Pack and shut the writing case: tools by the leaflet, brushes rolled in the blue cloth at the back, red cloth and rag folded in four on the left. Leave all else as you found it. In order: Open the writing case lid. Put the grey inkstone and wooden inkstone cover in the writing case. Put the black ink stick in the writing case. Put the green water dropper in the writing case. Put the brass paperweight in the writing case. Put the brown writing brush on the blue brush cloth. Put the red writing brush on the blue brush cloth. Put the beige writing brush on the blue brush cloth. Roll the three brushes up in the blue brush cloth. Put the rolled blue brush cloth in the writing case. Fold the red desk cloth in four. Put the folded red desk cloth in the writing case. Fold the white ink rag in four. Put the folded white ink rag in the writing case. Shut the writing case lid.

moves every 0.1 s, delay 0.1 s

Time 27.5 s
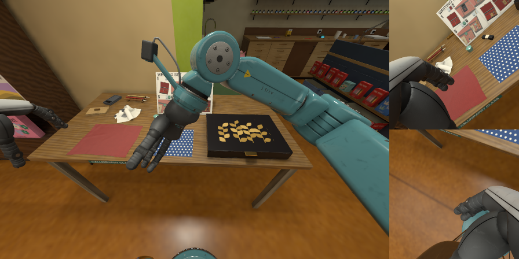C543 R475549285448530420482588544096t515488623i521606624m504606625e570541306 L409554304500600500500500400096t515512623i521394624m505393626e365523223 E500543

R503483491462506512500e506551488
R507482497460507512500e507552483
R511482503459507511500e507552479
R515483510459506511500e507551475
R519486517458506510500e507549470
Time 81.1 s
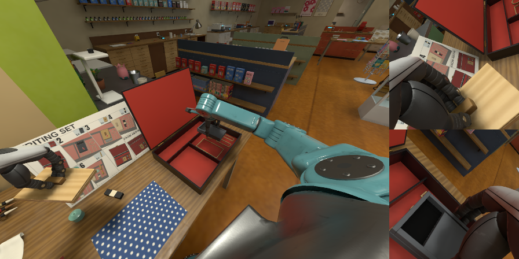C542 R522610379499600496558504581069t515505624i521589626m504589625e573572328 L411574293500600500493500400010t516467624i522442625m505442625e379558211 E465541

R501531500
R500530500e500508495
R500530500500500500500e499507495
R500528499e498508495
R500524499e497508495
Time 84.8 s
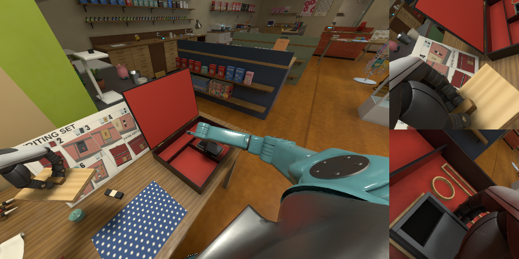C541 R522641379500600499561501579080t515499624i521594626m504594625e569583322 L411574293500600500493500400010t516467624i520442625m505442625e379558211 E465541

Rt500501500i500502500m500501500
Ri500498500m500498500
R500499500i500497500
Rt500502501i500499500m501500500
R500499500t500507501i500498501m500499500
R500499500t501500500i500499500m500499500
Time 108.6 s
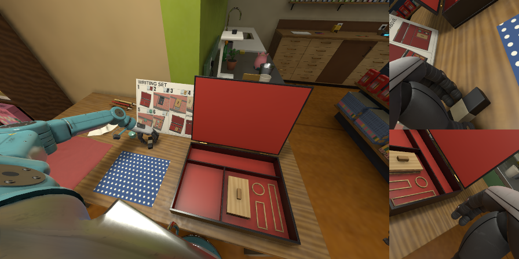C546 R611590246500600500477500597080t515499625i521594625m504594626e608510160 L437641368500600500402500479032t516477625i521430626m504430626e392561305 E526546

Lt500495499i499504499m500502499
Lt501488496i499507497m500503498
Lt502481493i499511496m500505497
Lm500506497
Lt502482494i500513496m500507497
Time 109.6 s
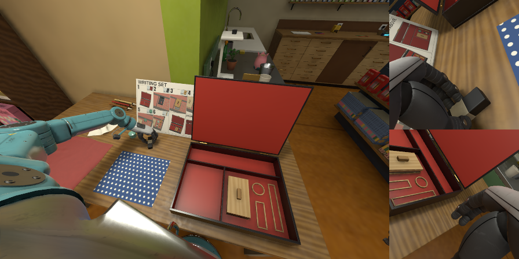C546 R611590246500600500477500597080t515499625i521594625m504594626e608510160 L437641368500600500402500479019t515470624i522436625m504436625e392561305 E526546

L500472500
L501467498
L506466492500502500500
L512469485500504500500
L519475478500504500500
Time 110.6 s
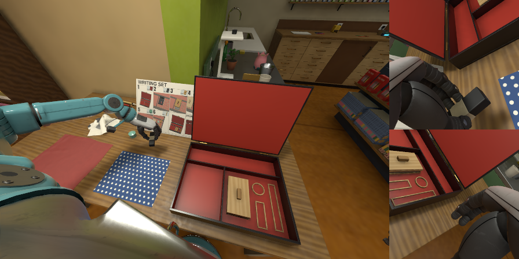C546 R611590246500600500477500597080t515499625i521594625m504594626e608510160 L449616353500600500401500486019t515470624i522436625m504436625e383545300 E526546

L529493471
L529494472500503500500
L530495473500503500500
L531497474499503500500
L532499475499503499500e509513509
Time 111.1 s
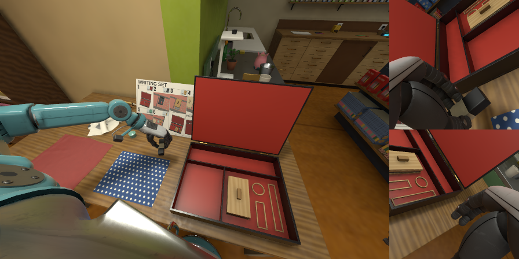C546 R611590246500600500477500597080t515499625i521594625m504594626e608510160 L465612338500600501400500491019t515470624i522436625m504436625e383545300 E526546

L533500476500503499500
L533500476500503500500
L534501477500503500500
L534501478500503500500
L535501478500503500500
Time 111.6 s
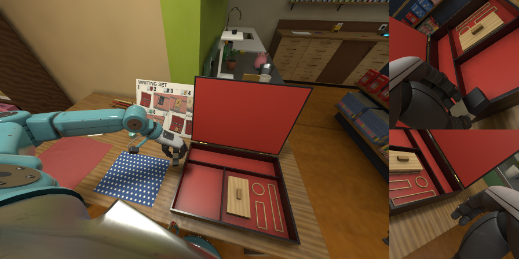C546 R611590246500600500477500597080t515499625i521594625m504594626e608510160 L482613325500600500400500496019t515470624i522436625m504436625e390555306 E526546

L535501479500503500500
L535501479500503499500
L535501479500503499500
L535502480500503500500
L535502480500503500500
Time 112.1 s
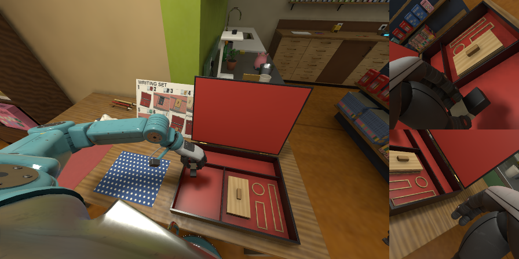C546 R611590246500600500477500597080t515499625i521594625m504594626e608510160 L501613314501600500400501502019t515470624i522436625m504436625e405569313 E526546

L536502480500503500500e539518510
L536502480500503500500
L536502481500503500500
L535503481500503500500
L535503481500503499500
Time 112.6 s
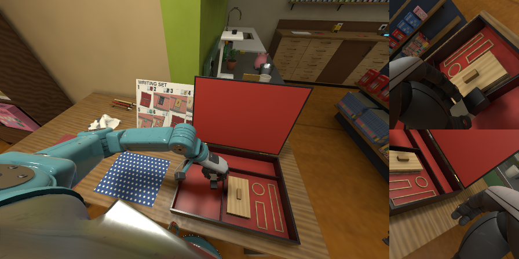C546 R611590246500600500477500597080t515499625i521594625m504594626e608510160 L520614303500600500400500507019t515470624i522436625m504436625e426579317 E526546

L536504481500503499500
L536504481500504500500
L535504481500504500500
L535505481500503499500
L534509481500503499500
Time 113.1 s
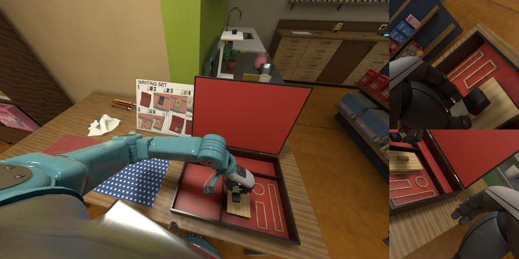C546 R611590246500600500477500597080t515499625i521594625m504594626e608510160 L538616293500600500401500514019t515470624i522436625m504436625e447585316 E526546

L533513482500503500500
L531519483500503500500
L528524485500503499500
L524525487500502499500
L521523489500502500500
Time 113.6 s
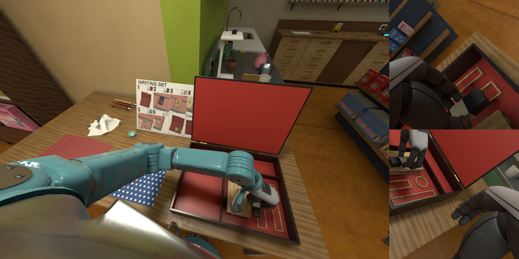C546 R611590246500600500477500597080t515499625i521594625m504594626e608510160 L555625284500600500402500519019t515470624i522436625m504436625e464589309 E526546

L517518491
L512514493500501499500
L506508496500501499500
L502502499
hold
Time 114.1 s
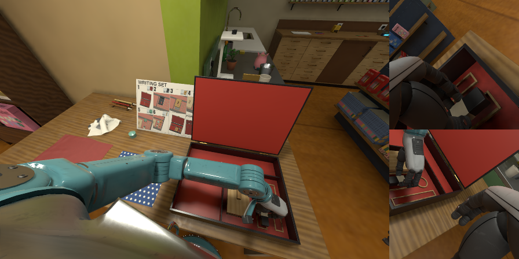C546 R611590246500600500477500597080t515499625i521594625m504594626e608510160 L563634279500600500402500522019t515470624i522436625m504436625e470591304 E526546

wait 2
E498500
E482502
E453505
E425508
E411510
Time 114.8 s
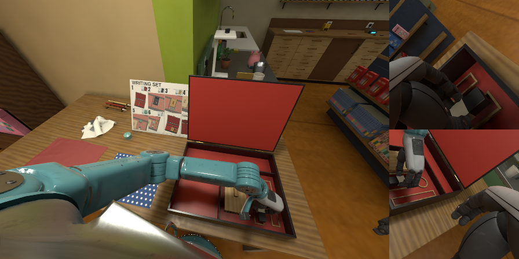C547 R610590254500600500470500595080t515499625i521594625m504594626e613510168 L560634284501600500401501515019t515470624i522436625m504436625e465591302 E522546

E419509
E446506
hold
hold
hold
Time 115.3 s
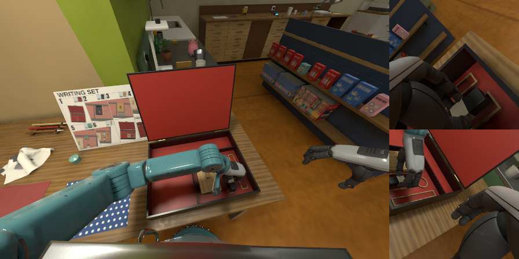C549 R595589293500600500438500578080t515499625i521594625m504594626e629509214 L537633303500600500402501478019t515470624i522436625m504436625e443590285 E501549

hold
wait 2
L500501500
L500503500
L500505500
L500505500
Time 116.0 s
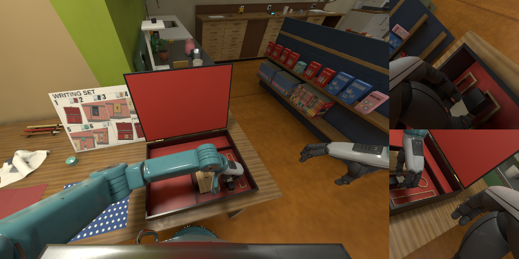C549 R594589294500600500437500577080t515499625i521594625m504594626e629509215 L536634303500600500403500477019t515470624i522436625m504436625e442590285 E500549

L500506500
L500506500
L500506500
L500506500
L500505500
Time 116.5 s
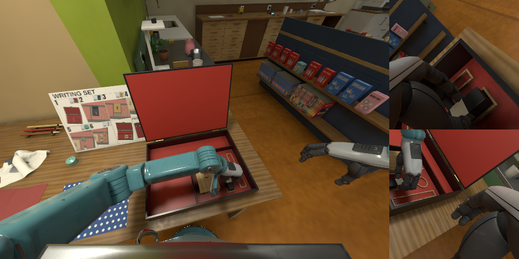C549 R594589294500600500437500577080t515499625i521594625m504594626e629509215 L536637303500600500403500477019t515470624i522436625m504436625e442591284 E500549

L500503500
hold
hold
Lt500486496i499510497m501505499
Lt500495499i500503499m500502500
Lt500501500i500499500m500499500
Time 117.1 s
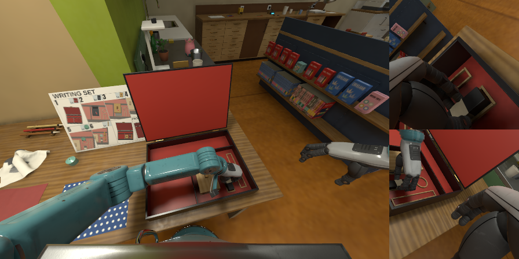C549 R594589294500600500437500577080t515499625i521594625m504594626e629509215 L536638303501600500403501477019t515470624i522436625m504436625e442591283 E500549

Lt500501500
Lt500501500i500498500m500498500
Lt500502500i500498500m500497500
Lt500505500i500495500m500495500
Li500495500m500495500
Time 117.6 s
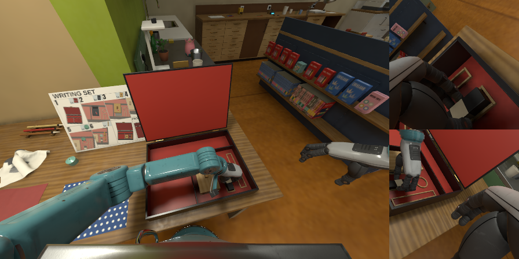C549 R594589294500600500437500577080t515499625i521594625m504594626e629509215 L536638303500600500403501477025t515473624i522433625m504433625e442591283 E500549

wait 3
Lt500501500
hold
hold
L500493500
L500486500
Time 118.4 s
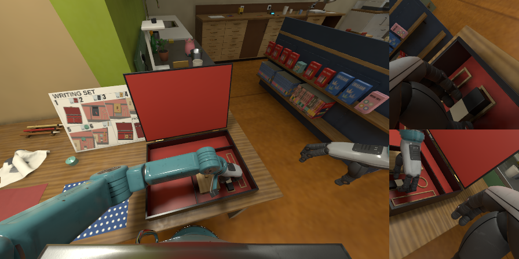C549 R594589294500600500437500577080t515499625i521594625m504594626e629509215 L536638303500600500403500477034t515478624i522429625m504429625e442591283 E500549

L500482500
L500483499
L500489500
hold
hold
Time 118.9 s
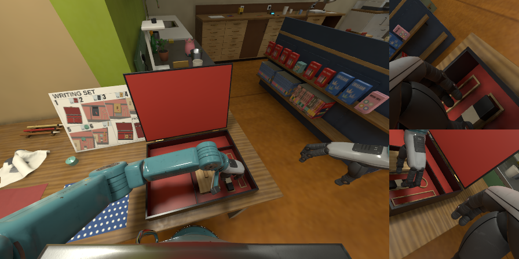C549 R594589294500600500437500577080t515499625i521594625m504594626e629509215 L536630303500600500403501477034t515478624i522429625m504429625e442589285 E500549

hold
L494492501t500506500i499494500m500494500
L487483501t500511500i499489500m500489500
L480476502
L474474502i500494500e477489509
L466476502500498501500
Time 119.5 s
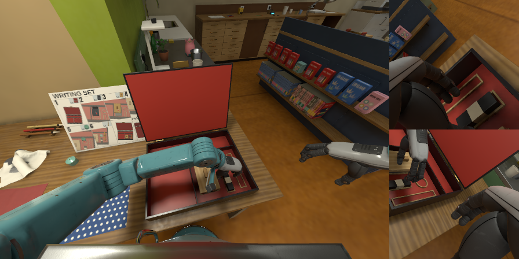C549 R594589294500600500437500577080t515499625i521594625m504594626e629509215 L532624304501600500403501477051t515486624i521420625m504419625e437588287 E500549

L460481500500497501500
L457484498500497500500
L456486496499496500500
L456488496499496501500
L456489495500496501500
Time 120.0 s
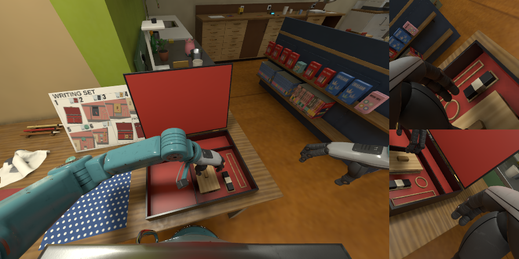C549 R594589294500600500437500577080t515499625i521594625m504594626e629509215 L511614303501600501404501472056t515488624i521418625m504418625e418584287 E500549

L455491495500496500500
L455492494499497500500
L455492495499497500500
L455493495500496501500
L455495495500496501500
